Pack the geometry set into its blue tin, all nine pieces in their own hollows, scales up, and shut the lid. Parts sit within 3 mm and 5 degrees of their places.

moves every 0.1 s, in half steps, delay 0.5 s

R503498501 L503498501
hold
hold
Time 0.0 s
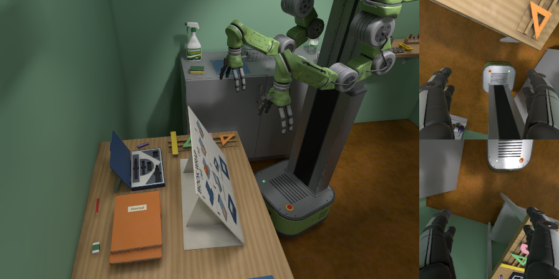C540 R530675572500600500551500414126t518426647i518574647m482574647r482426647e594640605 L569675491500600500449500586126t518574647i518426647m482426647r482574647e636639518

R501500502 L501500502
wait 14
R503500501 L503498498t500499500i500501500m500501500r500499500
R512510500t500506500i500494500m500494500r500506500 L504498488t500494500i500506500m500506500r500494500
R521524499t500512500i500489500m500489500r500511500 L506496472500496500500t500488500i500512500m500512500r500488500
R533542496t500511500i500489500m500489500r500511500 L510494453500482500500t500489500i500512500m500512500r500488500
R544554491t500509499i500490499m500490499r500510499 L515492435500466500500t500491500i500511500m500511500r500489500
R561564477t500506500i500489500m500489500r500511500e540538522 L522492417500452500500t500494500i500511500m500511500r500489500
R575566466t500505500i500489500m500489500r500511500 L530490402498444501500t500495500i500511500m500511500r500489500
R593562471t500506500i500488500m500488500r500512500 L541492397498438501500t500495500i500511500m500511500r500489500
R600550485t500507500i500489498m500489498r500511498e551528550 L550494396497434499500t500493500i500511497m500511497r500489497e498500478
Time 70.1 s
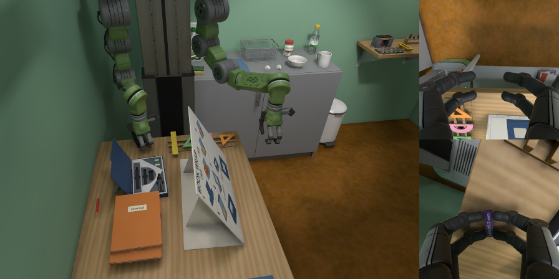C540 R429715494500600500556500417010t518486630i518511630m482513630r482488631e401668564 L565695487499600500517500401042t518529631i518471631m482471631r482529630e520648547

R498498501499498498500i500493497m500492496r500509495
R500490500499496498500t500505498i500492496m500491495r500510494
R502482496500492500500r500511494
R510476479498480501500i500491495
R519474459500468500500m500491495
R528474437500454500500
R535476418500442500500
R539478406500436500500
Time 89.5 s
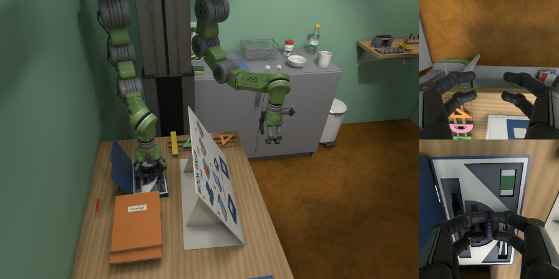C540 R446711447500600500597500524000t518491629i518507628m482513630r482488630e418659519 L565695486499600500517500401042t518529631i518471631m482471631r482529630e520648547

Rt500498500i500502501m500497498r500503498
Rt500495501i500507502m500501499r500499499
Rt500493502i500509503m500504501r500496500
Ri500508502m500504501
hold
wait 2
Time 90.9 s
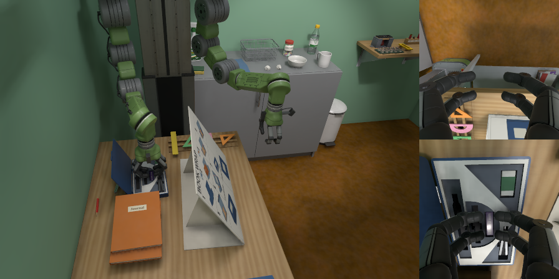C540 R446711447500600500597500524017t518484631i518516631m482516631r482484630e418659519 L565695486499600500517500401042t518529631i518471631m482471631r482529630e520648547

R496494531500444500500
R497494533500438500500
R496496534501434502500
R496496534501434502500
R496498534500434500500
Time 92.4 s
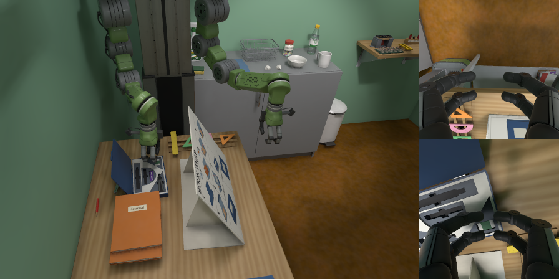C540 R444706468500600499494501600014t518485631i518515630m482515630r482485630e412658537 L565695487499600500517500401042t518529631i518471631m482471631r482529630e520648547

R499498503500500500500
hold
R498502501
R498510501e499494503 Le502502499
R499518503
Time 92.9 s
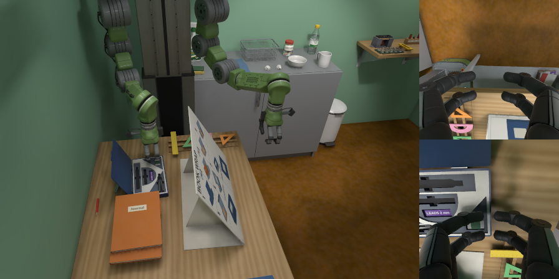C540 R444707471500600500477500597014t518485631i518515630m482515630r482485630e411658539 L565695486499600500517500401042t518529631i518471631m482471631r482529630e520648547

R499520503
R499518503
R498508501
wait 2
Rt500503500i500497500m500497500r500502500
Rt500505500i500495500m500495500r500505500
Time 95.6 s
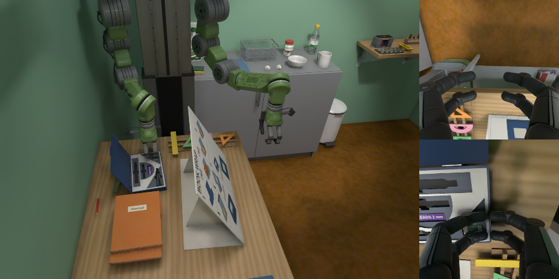C540 R440711481500600500477500597002t518490630i518508630m482509631r482490631e407659550 L565695486499600500517500401042t518529631i518471631m482471631r482529630e520648547

R485500529500502500500
R488500522
R492500517
R495500510
hold
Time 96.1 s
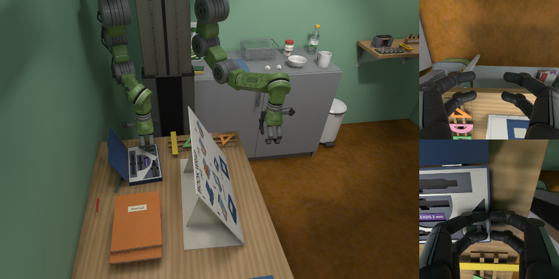C540 R434711492500600500477500597002t518490631i518508630m482509631r482490631e401659561 L565695487499600500517500401042t518529631i518471631m482471631r482529630e520648547

hold
hold
R498500504
R495500508
R493500514
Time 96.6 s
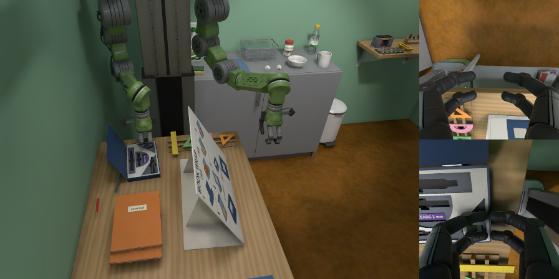C540 R433711495500600500477500597002t518490631i518508630m482509631r482490631e400658565 L565695487499600500517500401042t518529631i518471631m482471631r482529630e520648547

R490500518
R487500525
R486500530
R486500533
R486500530500500500500
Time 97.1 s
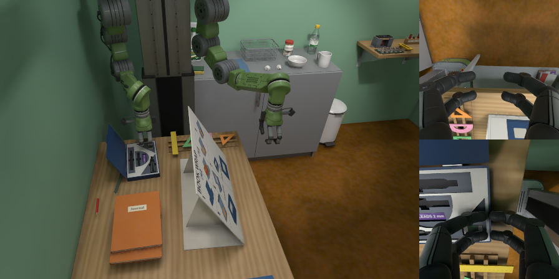C540 R432711496500600500478500597002t518490631i518508630m482509631r482490631e399658566 L565695486499600500517500401042t518529631i518471631m482471631r482529630e520648547

R487500525
R490500521
R492500517
R493500514e495506510
R495500510
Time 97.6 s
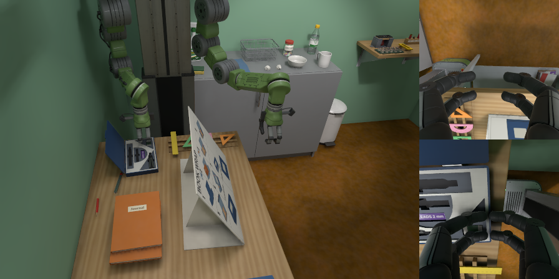C540 R429711503500600500477500597002t518490631i518508631m482509631r482490631e396657573 L565695487499600500517500401042t518529631i518471631m482471631r482529630e520648547

hold
hold
Rr500516489
Rt500507496i500490494m500489494r500512492
Rt500502499i500496498m500496498r500504498
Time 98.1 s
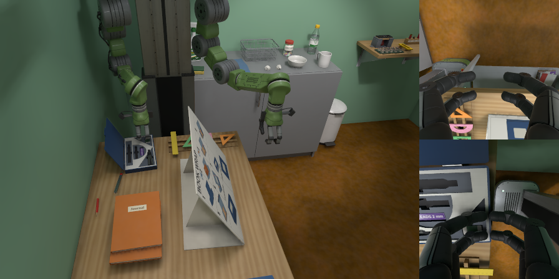C540 R428711507500600500477500597002t518490631i518508631m482509631r482490631e394657576 L565695486499600500517500401042t518529631i518471631m482471631r482529630e520649547

Rt500499500i500501500m500501500r500499500
Rt500498500
Rt500497500i500503500m500503500r500498500
Rt500497500i500503500m500503500r500497500
Rt500496500i500506500m500505500r500496500
hold
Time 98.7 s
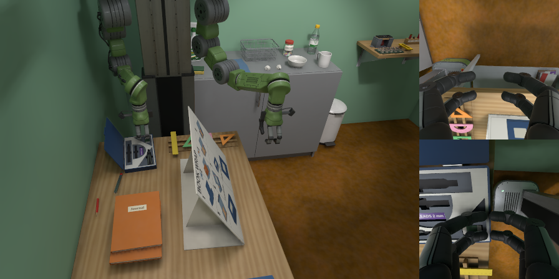C540 R428711507500600500477500597003t518490631i518508630m482509631r482490631e394657576 L565695487499600500517500401042t518529631i518471631m482471631r482529630e520649547

Rt500499500i500503500m500503500
hold
hold
hold
R500490500
R504478495
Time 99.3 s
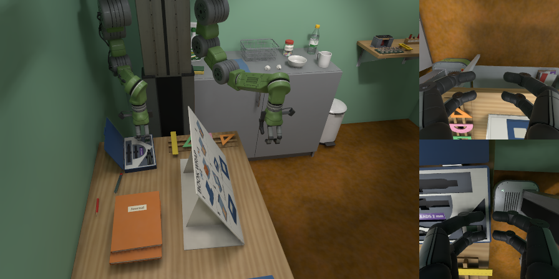C540 R428712507500600500477500597014t518485631i518514631m482514631r482486631e394657576 L565695487499600500517500401042t518529631i518471631m482471631r482529630e520649547

R519476474
R535480447500496500500t500498500i500502500m500502500r500498500
R547484425500478500500t500497500i500503500m500503500r500497500
R551486410500458500500
R548490400500446500500t500499500
R543492394500440500500
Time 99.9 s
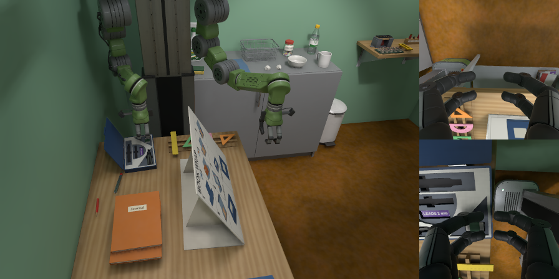C540 R429708505500600500477500597014t518485631i518515631m482515631r482485631e395657573 L565694487500600500517500401042t518529631i518471631m482471631r482529630e520649547

R534494390499438498500
R523496388499438498500
R505500385497440499500
R487502384496440498500
R466504391496438498500
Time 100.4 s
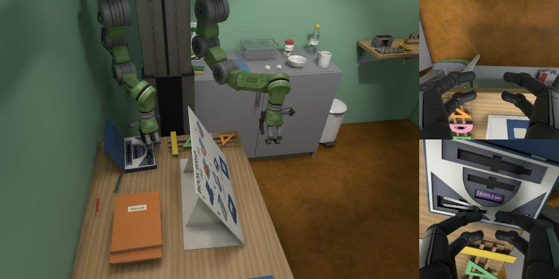C540 R442706480499600501444499583019t518482631i518518631m482518631r482482631e408656548 L565695486500600500517500401042t518529631i518471631m482471631r482529630e520649547

R445506400497438499500
R426506415497440499500
R413504432497446499500
R412504459497462499500
R419502485497480499500
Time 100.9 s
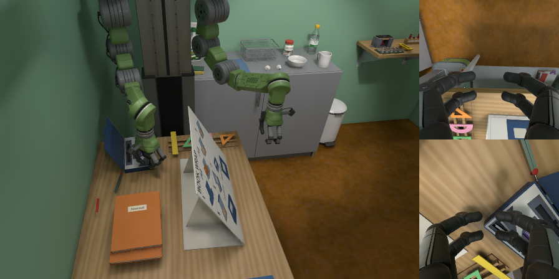C540 R442706450500600501408499540019t518483631i518518631m482518631r482482631e416650522 L565695486500600500517500401042t518529631i518471631m482471631r482529630e520649547

R436500501498492501500
R454498506
R476498504
R492500503
hold
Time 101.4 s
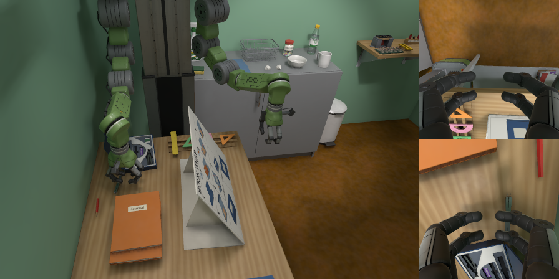C540 R422707435500600500400500501019t518483631i518518631m482518631r482482631e411646511 L565695486500600500517500401042t518529631i518471631m482471631r482529630e520649547

hold
R500510500
R500524500
R500530500
R499530503
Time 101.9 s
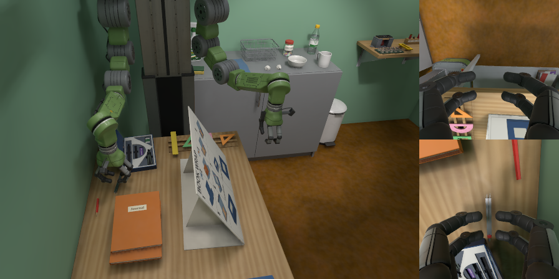C540 R416707435500600500400500500019t518483631i518518631m482518631r482482631e409646512 L565695486499600500517500401042t518529631i518471631m482471631r482529630e520649547

R499524503
R498518501t500504500i500497500m500497500r500503500
Rt500506500i500495500m500495500r500505500
R499502503i500495500m500495500r500505500
Rt500504500i500495500m500495500r500505500
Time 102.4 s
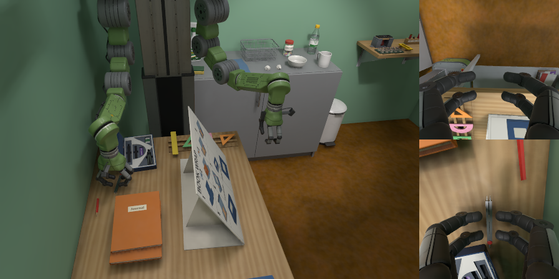C540 R416713435500600500400500500019t518483631i518518631m482518631r482482631e409648512 L565695486500600500517500401042t518529631i518471631m482471631r482529630e520649547

Rt500503500i500495500m500495500r500505500
R498498501t500498500i500499500m500495500r500505500
Rt500500499i500498499m500498499r500502499
Rt500502497i500495496m500495496r500505496
Rt500505497i500492496m500493495r500508495
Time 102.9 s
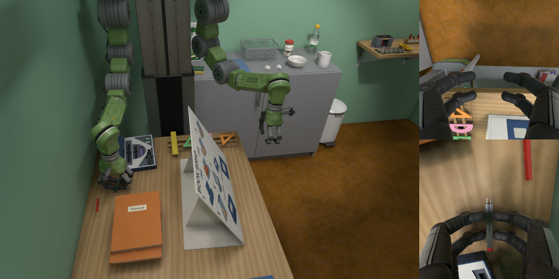C540 R416715435500600500400500500009t518488631i518513631m482513631r482487631e409649512 L565695486500600500517500401042t518529631i518471631m482471631r482529630e520649547

R501498497i500493496
R500498493t500503498i500494497r500507496
R501498490500504500500
R501500487500508500500
R502502489500518500500
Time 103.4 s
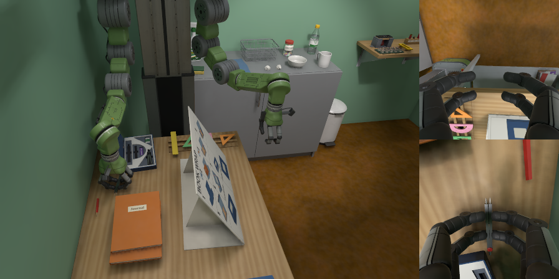C540 R416715435500600500400500500006t518489630i518511630m482511630r482489631e409649512 L565695486500600500517500401042t518529631i518471631m482471631r482529630e520649547

R503502491499528498500
R507502493499536498500
R511500495500542500500
R513502499500544500500
R513502501500544500500
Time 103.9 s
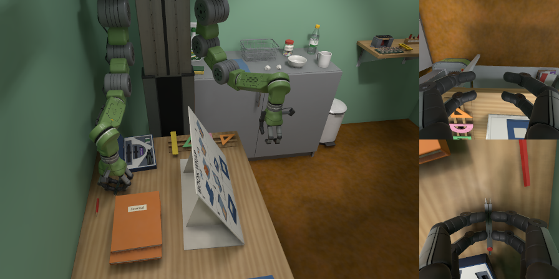C540 R416715432499600500400499507006t518489629i518510630m482511630r482489630e409648509 L565695487500600500517500401042t518529631i518471631m482471631r482529630e520649547

R512500504500544500500
R513500506500546500500
R513502506499546498500
R513502509499544498500
R513500509500544500500
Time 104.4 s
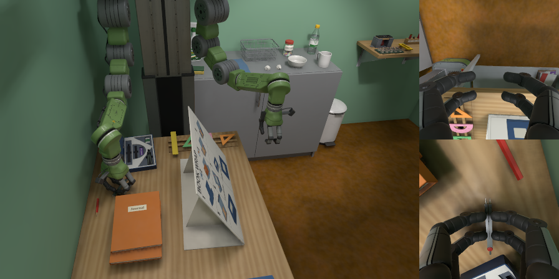C540 R419715430500600500409500542006t518489629i518510630m482511630r482489630e410648507 L565695486500600500517500401042t518529631i518471631m482471631r482529630e520649547

R513500509500544500500
R513502506500544500500
R512502507500544500500
R512500507500542500500
R512500507500536500500
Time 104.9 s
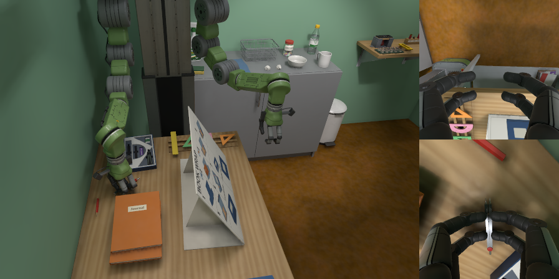C540 R423715432500600500434500575006t518489629i518510630m482511630r482489630e412650508 L565695487500600500517500401042t518529631i518471631m482471631r482529630e520649547

R509502506500530500500
R506502506500526500500
R505500504500520500500
R503500505500514500500
hold
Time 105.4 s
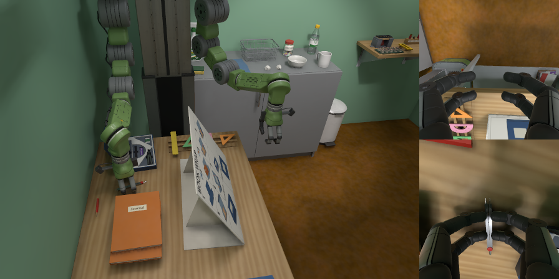C540 R426715433500600500466500594006t518489629i518510630m482511630r482489630e413651509 L565695487500600500517500401042t518529631i518471631m482471631r482529630e520649547

hold
hold
Rt500502499i500497498m500497498r500504498
Rt500499500i500499500m500499500r500501500
Ri500501500m500501500r500499500
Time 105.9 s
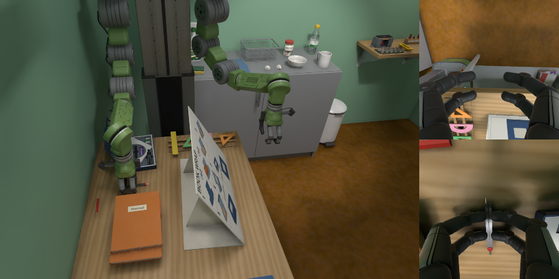C540 R428715433500600500482500598006t518489629i518510630m482511630r482489630e413652510 L565695486499600500517500401042t518529631i518471631m482471631r482529630e520649547

Rt500498500i500502500m500502500r500498500
Rt500497500i500503500m500503500r500497500
Rt500497500i500504500m500504500r500497500
Rt500497500i500504500m500504500r500496500
Rt500497500i500504500m500504500r500496500
Rt500498501i500503501
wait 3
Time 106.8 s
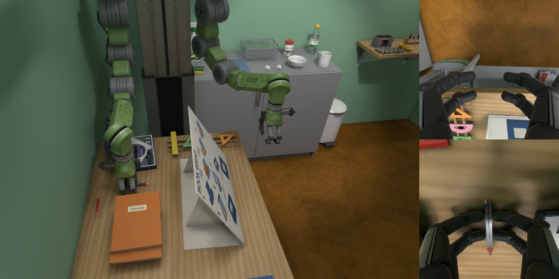C540 R427715433500600500482500598014t518485629i518514630m482514630r482485630e413652510 L565695486499600500517500401042t518529631i518471631m482471631r482529630e520649547

R498486501500502500500
R498472501500506500500t500503500i500498500m500498500r500503500
R498470501500520500500t500503499i500497499r500503499
R498474501500536500500t500505498i500493497m500494498r500507497
R498472501500550500500t500501500i500499500m500499500r500501500
R499466498498560501500t500502499i500496498m500496498r500504498
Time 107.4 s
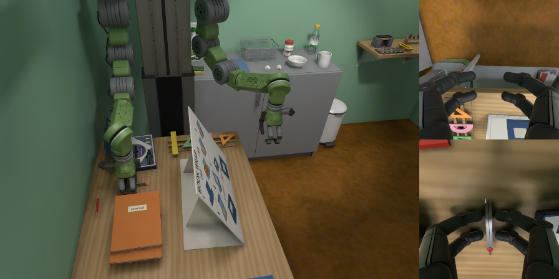C540 R427714433500600500482500598018t518483630i518517631m482517630r482483631e413652510 L565695486499600500517500401042t518529631i518471631m482471631r482529630e520649547

R498464497499566503500t500499502i500502502m500501502r500498502
R497464495498568501500t500499501m500501501
R497468488498568501500
R494470480500570500500t500499500
R492474477500570500500
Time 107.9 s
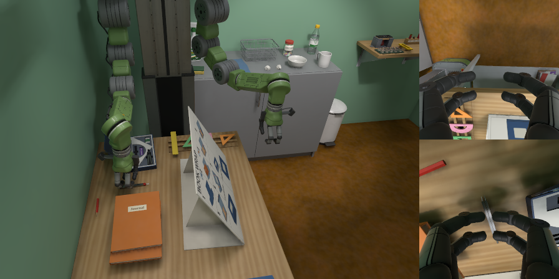C540 R427707433499600499518501598010t518487630i518513629m482513629r482487629e413650509 L565695486499600500517500401042t518529631i518471631m482471631r482529630e520649547

R491478475498568501500
R490482473497568502500
R489484472497570502500
R484488472497570499500
R479490475497568499500
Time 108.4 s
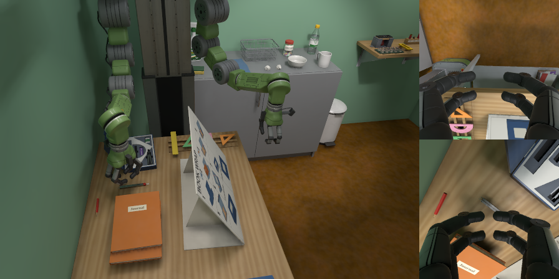C540 R426698429498600500573502569013t518486631i518514631m482514630r482486631e414648504 L565695487500600500517500401042t518529631i518471631m482471631r482529630e520649547

R476492477496568500500
R471494478496568500500
R469496482496568500500
R469498485496570500500
R467502486496570500500
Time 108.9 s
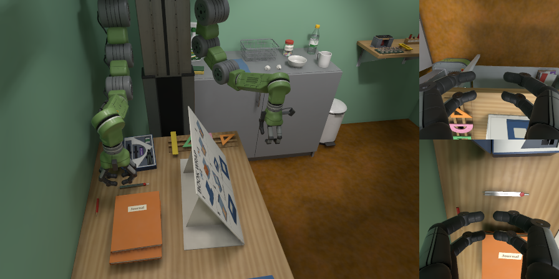C540 R423695421497600499599503512013t518486631i518514631m482514630r482486631e413644497 L565695486500600500517500401042t518529631i518471631m482471631r482529630e520649547

R468504487496570500500
R469508489496568500500
R471512488496568500500
R474518488496568500500
R479520490496562500500
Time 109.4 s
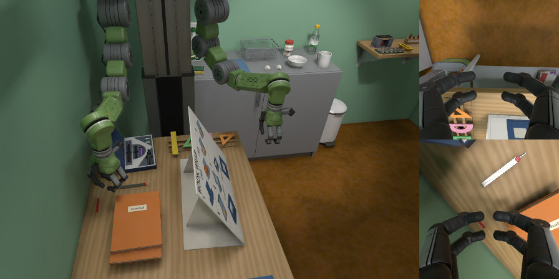C540 R415695416495600499587503451013t518486631i518514631m482514630r482486631e411643493 L565695486500600500517500401042t518529631i518471631m482471631r482529630e520649547

R488514496496540500500
R496504500
hold
R499496503500500500500
hold
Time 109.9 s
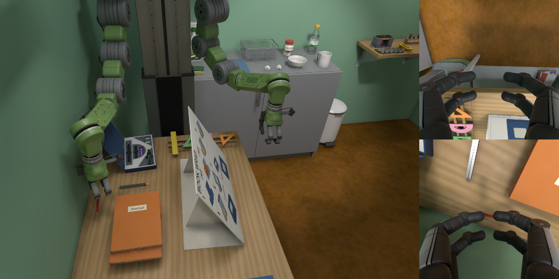C540 R408699412494600499543502410013t518486631i518514631m482514630r482486631e408643490 L565695486500600500517500401042t518529631i518471631m482471631r482529630e520649547

hold
R494514499498514501500
R490526495498528501500
R487534494497522499500
R490530495
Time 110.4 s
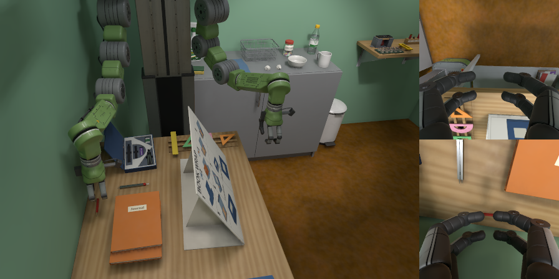C540 R407699412494600498536501407013t518486631i518514631m482514630r482486631e408643490 L565695487500600500517500401042t518529631i518471631m482471631r482529630e520649547

R494520499
hold
R499500503500500500500
hold
R499498503
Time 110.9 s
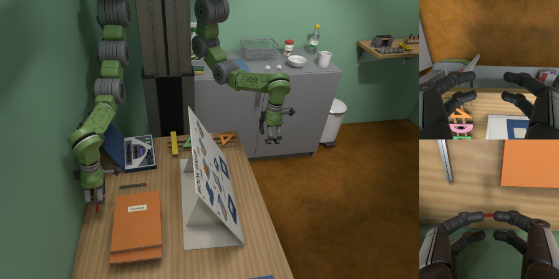C540 R405706410493600498523500403013t518486631i518514631m482514630r482486631e407643489 L565695486500600500517500401042t518529631i518471631m482471631r482529630e520649547

R499500503
R498508501
R499520498
R498526497
R497528499
R497522502
